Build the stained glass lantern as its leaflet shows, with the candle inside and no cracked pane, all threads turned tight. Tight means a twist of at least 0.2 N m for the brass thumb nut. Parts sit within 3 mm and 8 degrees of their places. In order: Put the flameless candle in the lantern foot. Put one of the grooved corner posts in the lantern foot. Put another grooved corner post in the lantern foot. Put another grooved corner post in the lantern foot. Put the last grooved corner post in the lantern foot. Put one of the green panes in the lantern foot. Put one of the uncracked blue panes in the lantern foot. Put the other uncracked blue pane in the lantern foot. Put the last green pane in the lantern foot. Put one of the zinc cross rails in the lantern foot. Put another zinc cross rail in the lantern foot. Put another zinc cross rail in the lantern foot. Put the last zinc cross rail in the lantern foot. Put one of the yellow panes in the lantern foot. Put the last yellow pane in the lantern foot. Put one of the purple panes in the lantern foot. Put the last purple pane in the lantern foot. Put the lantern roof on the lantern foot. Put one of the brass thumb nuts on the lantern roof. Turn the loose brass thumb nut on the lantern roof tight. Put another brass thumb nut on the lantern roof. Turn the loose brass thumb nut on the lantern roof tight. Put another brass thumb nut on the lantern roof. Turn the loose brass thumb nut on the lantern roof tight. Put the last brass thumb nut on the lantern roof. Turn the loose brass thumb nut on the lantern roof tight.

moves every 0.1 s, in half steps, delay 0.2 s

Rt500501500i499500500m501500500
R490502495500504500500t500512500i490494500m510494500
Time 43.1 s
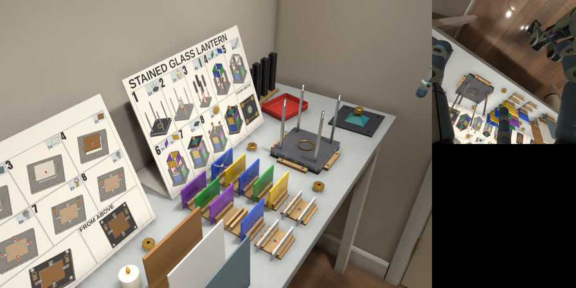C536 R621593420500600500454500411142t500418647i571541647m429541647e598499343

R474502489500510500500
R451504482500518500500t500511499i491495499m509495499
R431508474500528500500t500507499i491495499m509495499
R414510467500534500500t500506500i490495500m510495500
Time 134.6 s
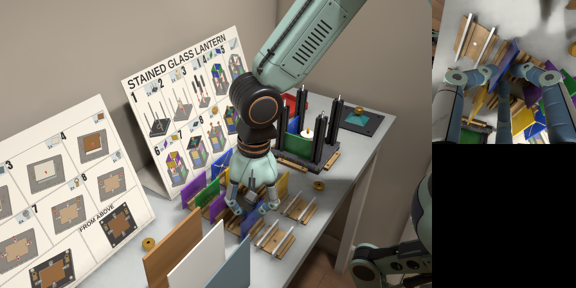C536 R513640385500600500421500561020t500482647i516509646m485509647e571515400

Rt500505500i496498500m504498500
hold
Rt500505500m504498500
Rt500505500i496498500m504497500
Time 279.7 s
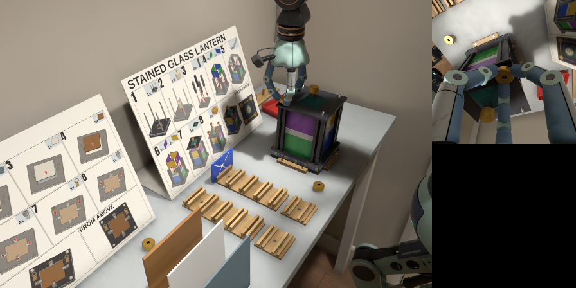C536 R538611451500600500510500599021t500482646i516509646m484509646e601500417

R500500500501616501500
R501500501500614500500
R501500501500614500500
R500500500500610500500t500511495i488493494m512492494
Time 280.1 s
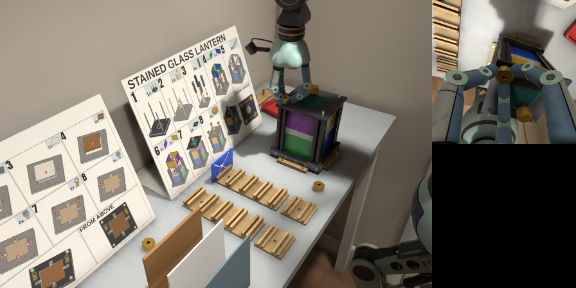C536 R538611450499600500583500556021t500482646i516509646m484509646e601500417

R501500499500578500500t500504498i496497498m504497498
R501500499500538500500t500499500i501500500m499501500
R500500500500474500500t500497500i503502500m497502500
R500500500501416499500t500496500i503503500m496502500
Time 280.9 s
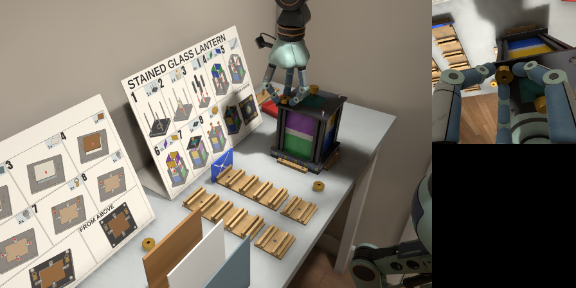C536 R538611451500600501595500530029t500478647i520512646m480511646e601500416

R500500500500384500500
R500500500500386500500i501501501
R500500500500386500500
R500500500499386499500
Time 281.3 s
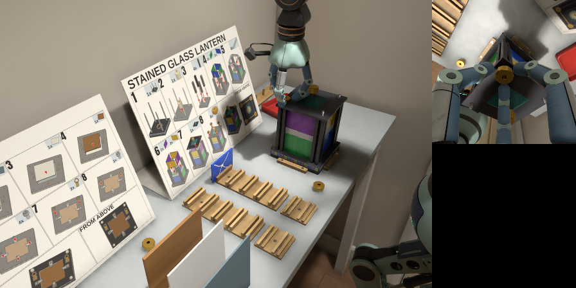C536 R538611451500600500537500593032t500476647i520512646m480512646e601500417

R500500500499384499500
R500500500500384500500
R500500500500386500500
R500500500500386500500
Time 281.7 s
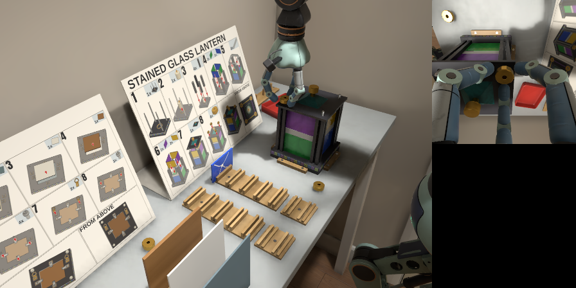C536 R538611451500600500452500588033t500476647i521512647m479512646e601500417

R500500500500386500500
R500500500500386500500
R500500500500386500500
R500500500501384499500
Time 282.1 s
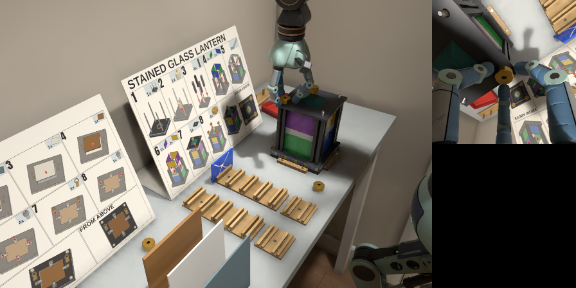C536 R538611451499600500402499520033t500476647i521512647m479512646e601500416

R500500500501386499500
R500500500499386499500
R500500500499388499500
R500500500500384500500
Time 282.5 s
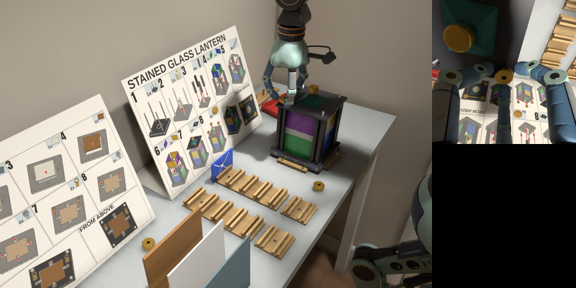C536 R538611451500600500422500437033t500476647i521512647m479512646e601500416

R500500500500384500500
R500500500500384500500
R500500500500384500500
R500500500500390500500t500505500i495497500m503498501
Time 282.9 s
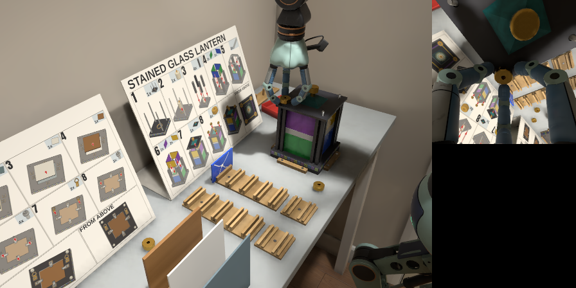C536 R538611451500600500497500400033t500476647i521512647m479512646e601500417

R500500500500420500500
R500500500500454500500t500505500i495497500m504498501
R500500500500480500500t500501500i495497500m505497500
Ri497498499m505497499
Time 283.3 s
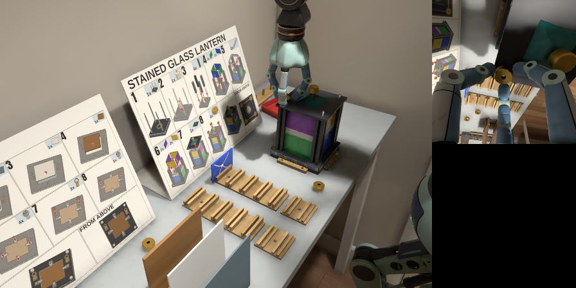C536 R538611451500600500567500426027t500479647i519511647m481511647e601500417

Rt500504499i496498498m504498498
Rt500510496i490494494m510494494
R500500500500508500500t500515494i483491491m516491491
R500500500500548500500t500516492i481489489m518490489
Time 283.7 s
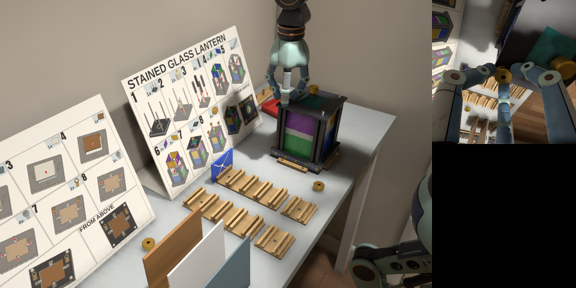C536 R538611451500600500574500432023t500480647i517509647m483509647e601500417

R499498501501592501500
R499498501501612501500m517489490
R500498500500614500500t500514493
R499498501500614500500
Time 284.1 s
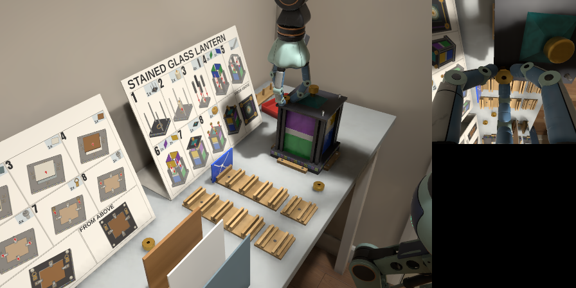C536 R538612451500600500535500406021t500482646i516509647m485510646e601500417

R499498501500616500500
R500498500500614500500
R499498501500616500500
R499498501501616501500
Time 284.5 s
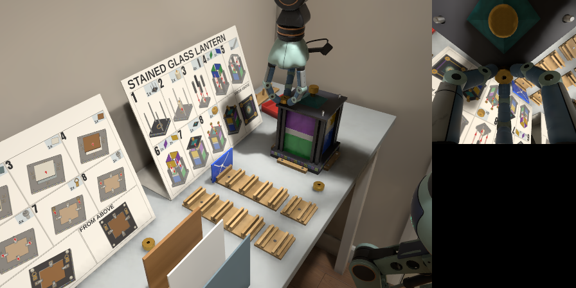C536 R538612451500600500451500413021t500482646i516509647m484510646e601500417

R500498500501616501500
R500498500500614500500
R500498500500614500500
R500498500500614500500
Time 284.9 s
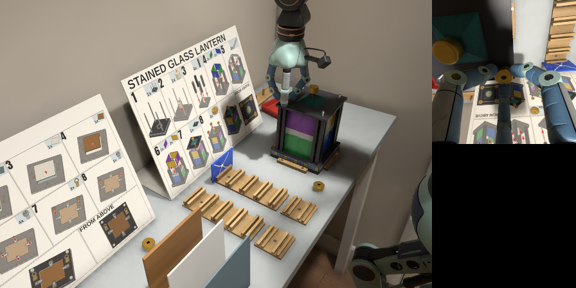C536 R538612451500600500402500482021t500481646i516509646m484509646e601500417

R500498500501616501500
R500498500501614501500
R500498500499614501500
R500498500499614501500
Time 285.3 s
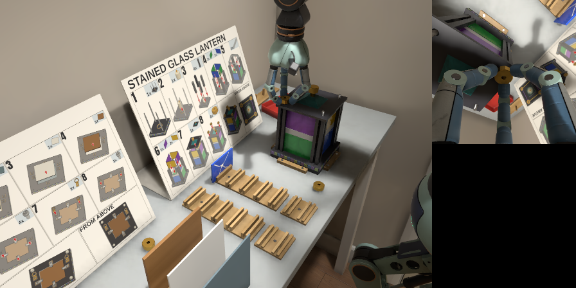C536 R538612451500600501423500564021t500481646i516509646m484509646e601500417

R500498500500616500500
R500498500500616500500
R500498500500616500500
R500498500500616500500
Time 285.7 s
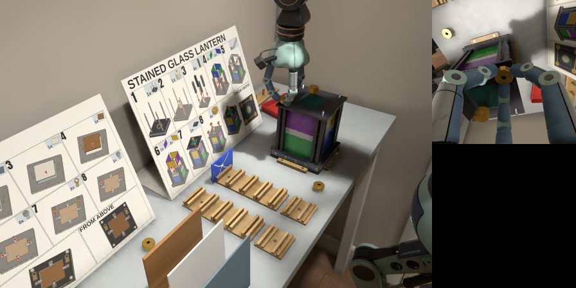C536 R538612451500600500498500600021t500481646i516509646m484509646e601500417

R500498500501612501500
R500498500501614501500
R500498500500616500500
R500498500500616500500
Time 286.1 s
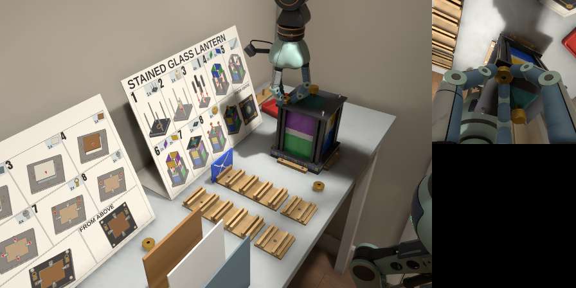C536 R538612451499600500575500566021t500481646i515509646m484509646e601500417

R499498499500610500500t500511495i487492493m513492493
R499498499500582500500t500504499i495497498m505497498
R499498501500540500500t500499500i501500500m499500500
R500498500500476500500t500497500i502501500m497501500
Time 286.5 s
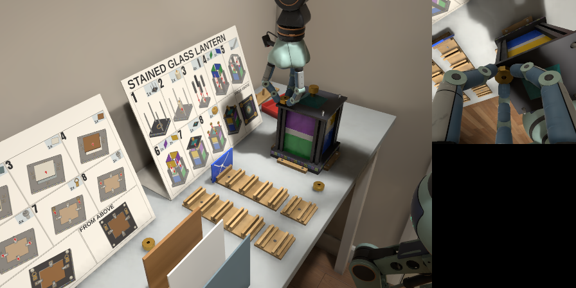C536 R538612451500600500599500489021t500481646i516509647m484510646e601500417

R500500500500420500500t500495500i504502500m496502500
R500500500500396500500
R500500500500392500500t500498500m498501500
R500500500500390500500t500499500i502501500
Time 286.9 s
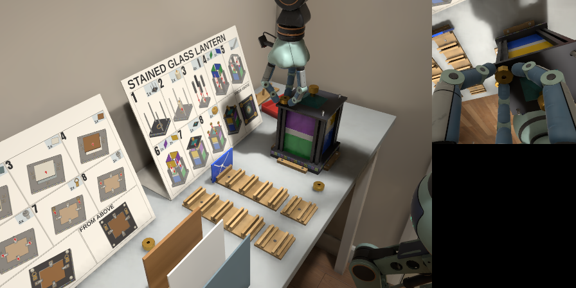C536 R538611451500600500598500518028t500477647i519511647m481511647e601500417

R500500500500392500500m499500500
R500500500500392500500
R500500500500390500500
R500500500500392500500
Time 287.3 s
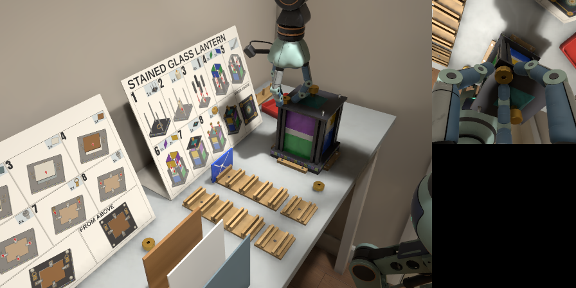C536 R538611451500600500552500585032t500476647i521512647m479512647e601500417

R500500500500392500500
R500500500500390497500
R500500500500392497500
R500502500500392500500
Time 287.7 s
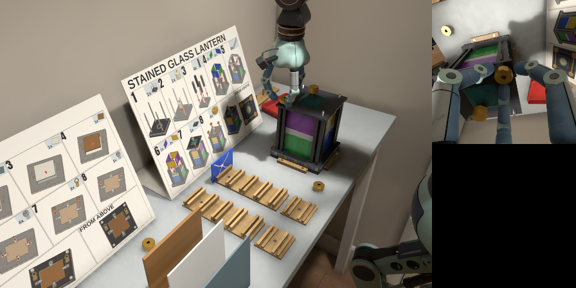C536 R538611451499600500473500596033t500476647i521512647m479512647e601500417

R500500500500392500500
R500500500500390500500
R500500500500390500500
R500500500500390500500
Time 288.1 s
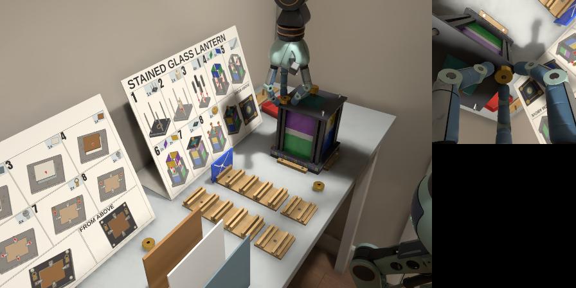C536 R538611451500600500411500545033t500476647i521512647m479512647e601500417

R500500500499390499500
R500500500499390499500
R500500500500392500500
R500500500500390500500
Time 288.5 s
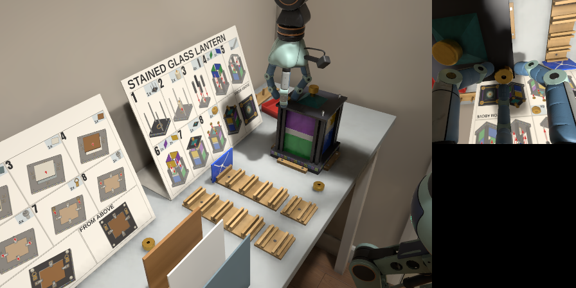C536 R538612451500600500406500465033t500476647i521512647m479512647e601500417

R500500500500392500500
R500500500500392500500
R500500500500396500500t500506500i495497500m505497500
R500500500500424500500
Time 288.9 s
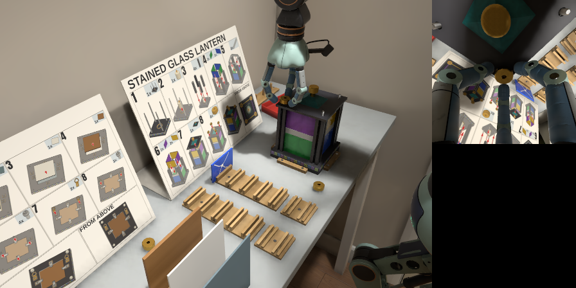C536 R538612451500600500463499407033t500476647i521512647m479512647e601500417

R500500500501454501500i495497500m505497500
R500500500501478501500t500501500i494497500m505497500
Rt500504499i495497498m505498498
Rt500509496i489493494m511494494
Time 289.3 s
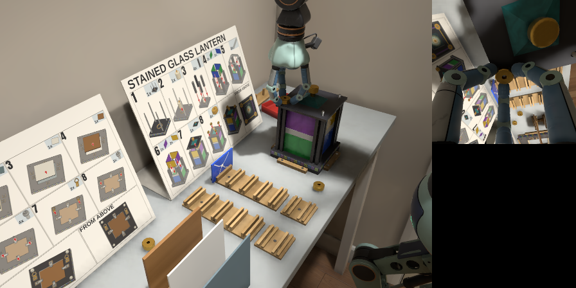C536 R538612451499600500512500401024t500480647i518511648m482510647e601500417

Rt500515493i483489489m518491489
R500500500500510500500t500515492i482488489m519490489
R500500500500550500500m518491490
R500500500500592500500t500514493
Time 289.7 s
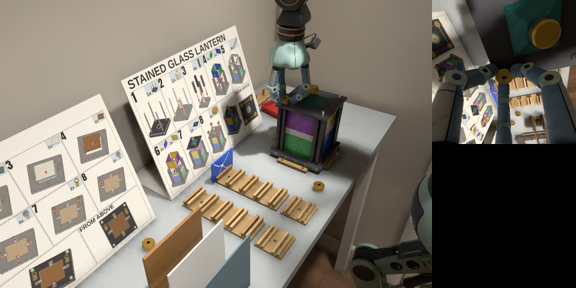C536 R538612451499600500512500401021t500482647i516510647m484509647e601500417

R500500500500612500500i482490489m517489490
R500500500500616500500m516489490
R500500500500616500500
R500498500500618500500
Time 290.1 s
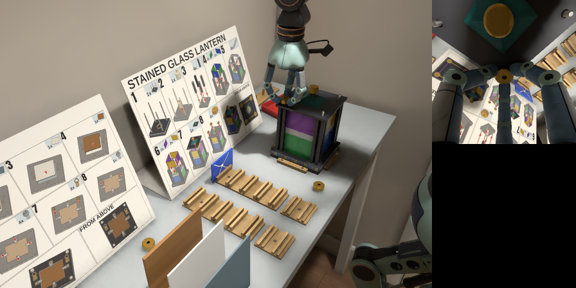C536 R538612451500600500446500416021t500482646i517508647m485510646e601500417

R500498500500616500500
R500500500500616500500
R500500500499616501500i481491490
R500498500500614503500
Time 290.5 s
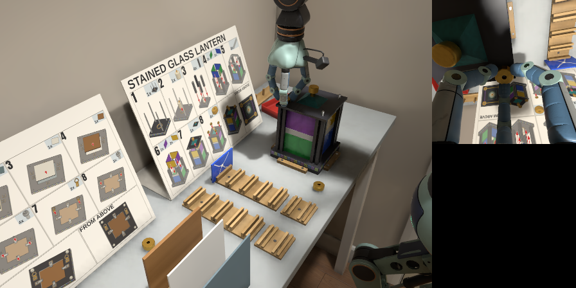C536 R538612451500600500401500489021t500482646i517508646m485509646e600500417

R500498500501616501500
R500500500500618500500
R500500500500614500500m515488491
R500498500500616500500
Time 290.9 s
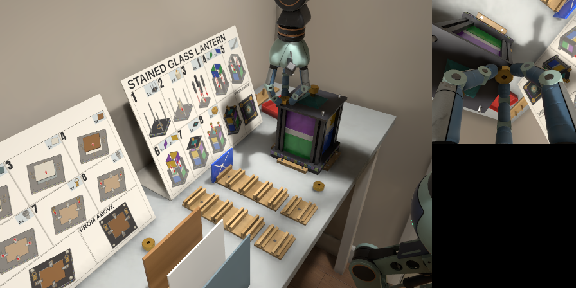C536 R538612451500600500428500570021t500482646i517509647m485509646e601500417

R500498500500616500500
R500500500500616500500
R500500500501596501500
R499498501501572501500
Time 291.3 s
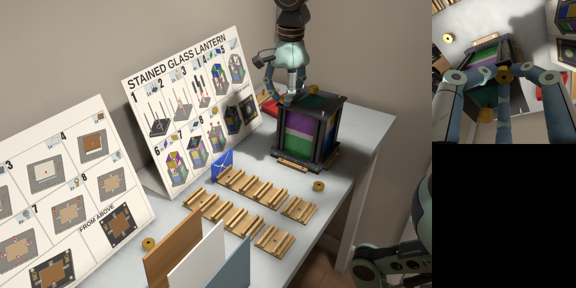C536 R538612451500600500508500600021t500482646i516509647m485509646e601500417

R499498501500558500500
R499500501500550500500
R500500500500542500500i481493490m515487490
R500498500500536500500
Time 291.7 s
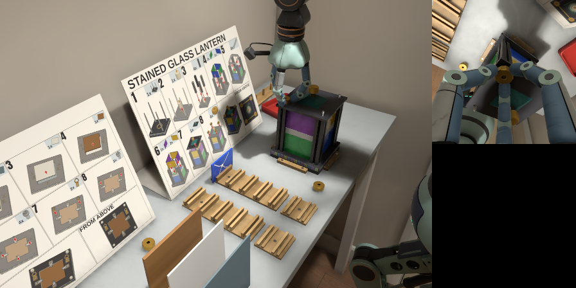C536 R538612451500600500558500582021t500482646i517507646m485510646e601500417

R499500501500522500500i480495490m514485490
hold
hold
R500498500500508500500t500516492i477493487m517483487
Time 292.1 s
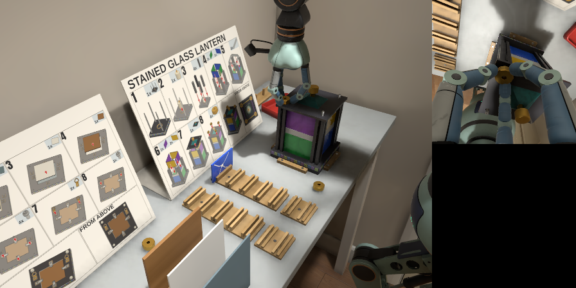C536 R538612451500600500574500567021t500482646i517507646m485510646e600500417

R500498500500518500500t500520489i472491483m521480483
R500500500500520500500t500521489m522479483
R500498500501520501500i471491483
R500498500500520500500
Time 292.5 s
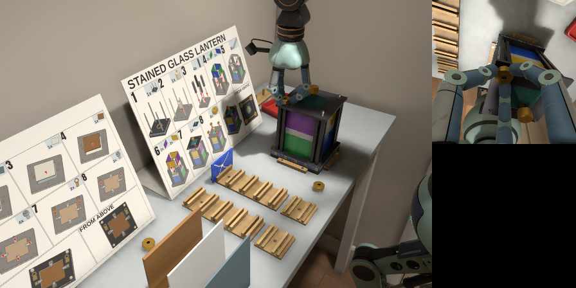C536 R538612451500600500579500561020t500482646i517507646m485510646e600500417

R500498500500518500500
R500498500500518500500
R500498500500518500500m521478482
R500498500500516500500
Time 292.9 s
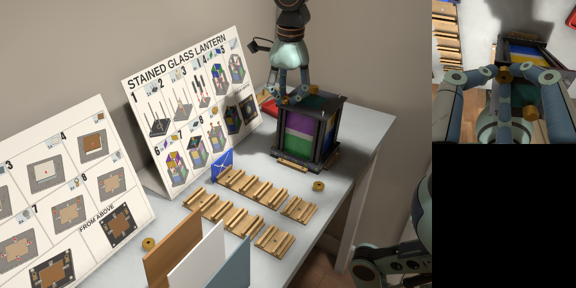C536 R538612451500600500587500550020t500482646i516508646m485510646e601500417

R500498500500516500500
R500498500500516500500i471492482
R500498500500516500500
R500498500500514500500
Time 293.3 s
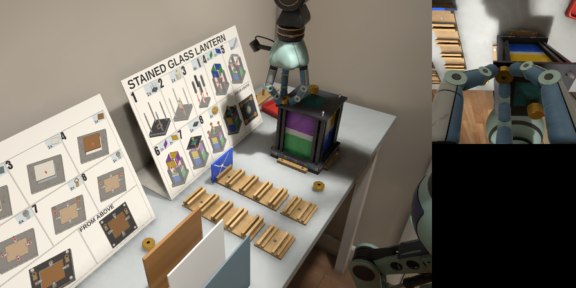C536 R538612451500600500592500539020t500482646i516508646m485509646e601500417

R500498500500514500500
R500498500500514500500
R500498500500514500500
R500498500500514500500i470493482m521477482
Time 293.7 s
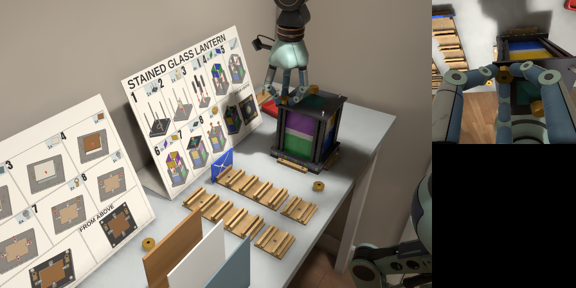C536 R538612451500600500595500530020t500482646i516508646m485510646e601500417

R500498500500512500500
hold
hold
hold
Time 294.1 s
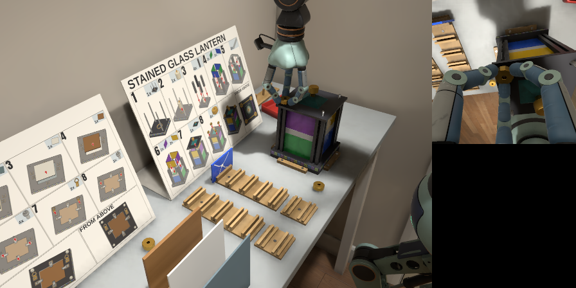C536 R538612451500600500597500523020t500482646i516508646m485509646e600500417

hold
hold
R500496500t501521489i469494482m520476482
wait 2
Rt501516493i479491488m519486488
Rt500506498i492498497m506494497
Rt500499500i501500500m499501500
Rt500497500i502502500m497501500
Rt500495499i504502499m496502499
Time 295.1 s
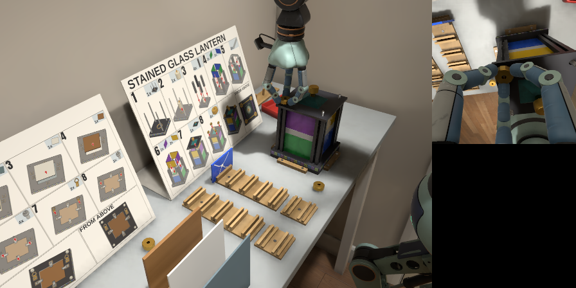C536 R538612451500600500597500523021t500482647i517508646m484509647e601500417

Rt500493499i506504499m493503499
Rt500495500i505504500
Ri503503500m496502500
Rm499501501
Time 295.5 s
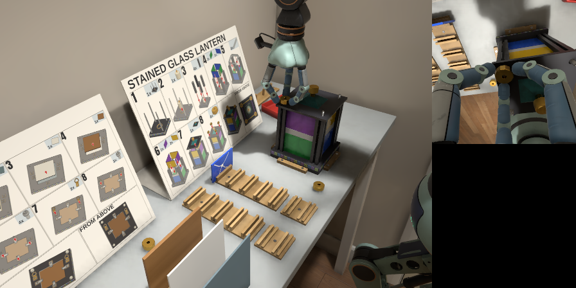C536 R538611451500600500598500522030t500477646i520511646m480511646e601500417

hold
hold
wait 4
R500484500t500499500
R500466500
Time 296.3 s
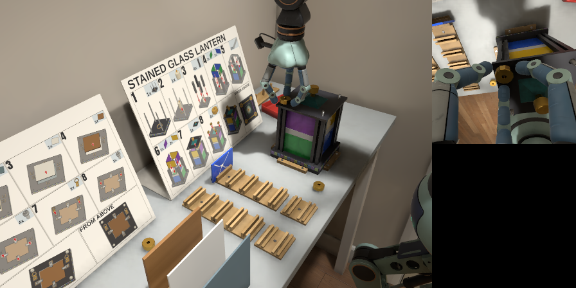C536 R538611451500600500598500522038t500474646i523513646m477513647e601500417

R500454497
R500458492500498500500
R500476476500490500500
R501498456500484500500
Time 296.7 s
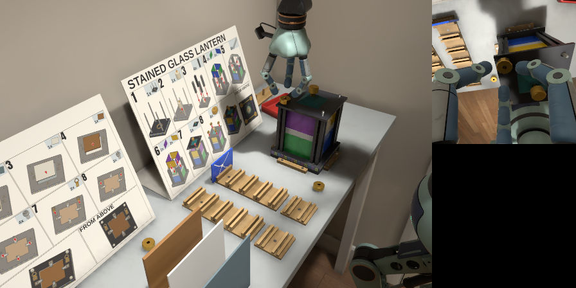C536 R538604450500600500598500522038t500473646i523513646m477513647e604499415

R502516436500476500500
R505528420500466500500
R510542413500452500500
R514554417500442500500
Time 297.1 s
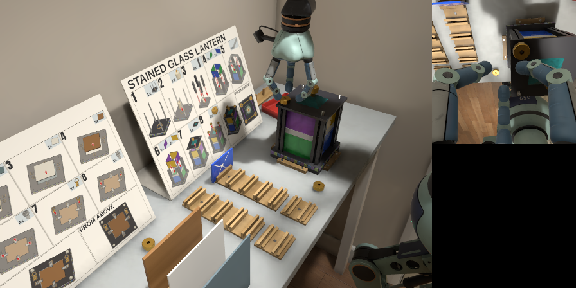C536 R538604439500600500593500536038t500473646i523513646m477513647e607497412

R523564436499430499500
R531570456497422500500
R535574473497418500500
R536574481500418500500
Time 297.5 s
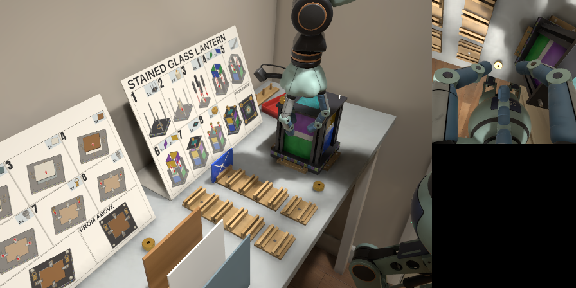C536 R542617423500600501566499576038t500473646i523514646m477513647e607497410

R536576483500416500500
R536574483497418500500
R533568486497424500500
R529558487500434500500
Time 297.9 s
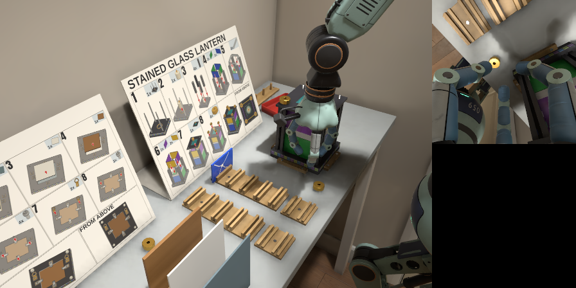C536 R550634419500600500508499600038t500473646i523514646m477513647e600499411

R520544490500450500500
R513528494500468500500
R507514496500484500500
hold
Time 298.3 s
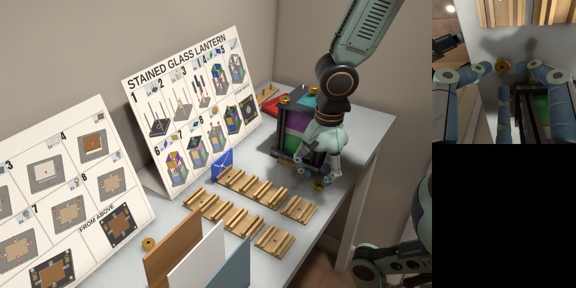C536 R556645416500600500465500594038t500473646i523514646m477513647e591503413

hold
hold
R499506501500508500500
R499512501500516500500
R499516501500516500500
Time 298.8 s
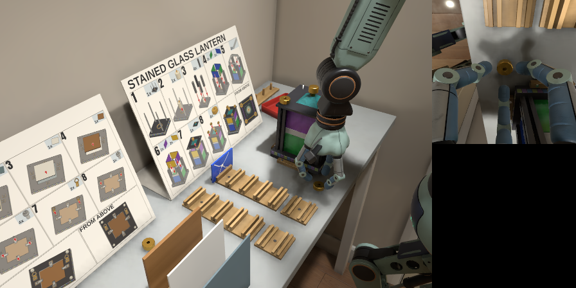C536 R556646416500600500461500592038t500473646i523514646m477513647e590504413

R500520503500512500500
R501520501
R500518500
R500512500
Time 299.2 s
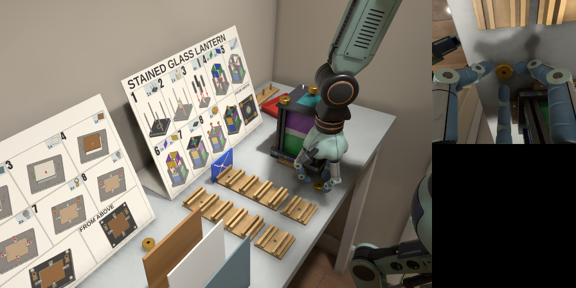C536 R556650416500600500471500596038t500473646i523514646m477513647e586506414

hold
hold
Rt500505500i497498501m505497500
hold
Rt500505500i496498500
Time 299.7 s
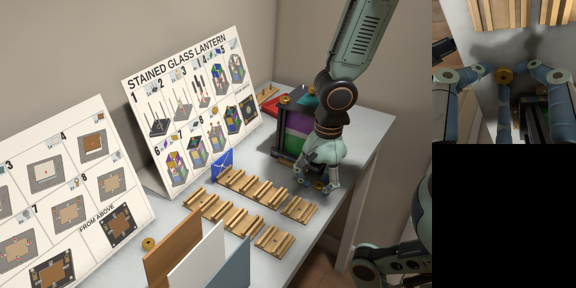C536 R556652416500600500471500596038t500473646i523514646m477513647e583508415

Rt500505500i495497500m505497500
Rt500505500i495497500m505497500
Rt500505500m505497500
Rt500499500i495497500m501499499
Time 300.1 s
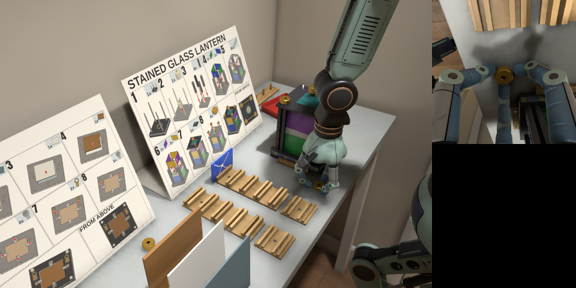C536 R556652416500600500471500596028t500479646i520511647m482511647e583508415

Rt500503498i495497498m506497497
Rt500509496i490494494m512493494
Rt500513494i486492491m516491491
Rt500510496i489494494m513493494
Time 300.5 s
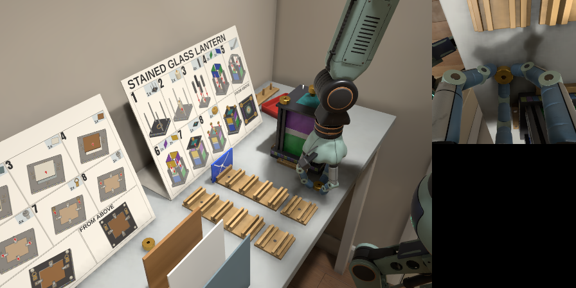C536 R556652416500600500471500596023t500479647i517509648m483510647e584508415

hold
hold
R500482500
R500460500
